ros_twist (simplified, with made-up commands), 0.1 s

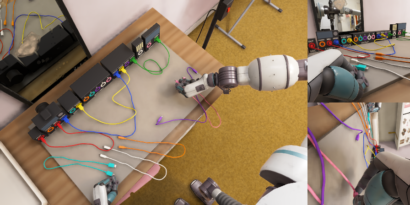R 594 -321 62, 76 -3 -64, 7 100 3, 0, tips 19 45 153, 24 70 155, 9 54 84. L 484 238 -6, 15 -55 -82, -94 18 -29, 0, tips 46 -81 125, 29 -56 79, 8 -50 80. Base. Camera 374 84 1095, 22 -22 -95, -70 -71 0

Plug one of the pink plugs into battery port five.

right_twist: {linear: {x: 0.097, y: 0.133, z: 0.149}, angular: {x: 0.00, y: 0.00, z: 0.00}}
right_gripper: {position: 0.000}
right_thumb: {thumb_x: 0.000, thumb_y: 0.000, thumb_z: 0.000}
right_index: {index_x: 0.000, index_y: 0.000, index_z: 0.000}
right_middle: {middle_x: 0.000, middle_y: 0.000, middle_z: -0.012}
left_twist: {linear: {x: 0.000, y: 0.000, z: 0.000}, angular: {x: 0.00, y: 0.00, z: 0.00}}
left_gripper: {position: 0.000}
left_thumb: {thumb_x: 0.000, thumb_y: 0.000, thumb_z: 0.000}
left_index: {index_x: 0.000, index_y: 0.000, index_z: 0.000}
left_middle: {middle_x: 0.000, middle_y: 0.000, middle_z: 0.000}
cmd_vel: {linear: {x: 0.000, y: 0.000}, angular: {z: 0.00}}
